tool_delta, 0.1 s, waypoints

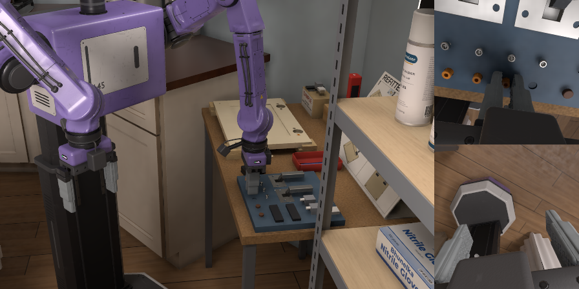R -258 568 915, 0 100 0, -67 0 -74, 94. L 102 736 1228, 0 100 0, 15 0 -99, 13. Base. Camera 1548, 0 44 90, 100 -1 0

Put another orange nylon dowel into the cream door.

R499501500500500499500 L500500500500500500493 B500500500
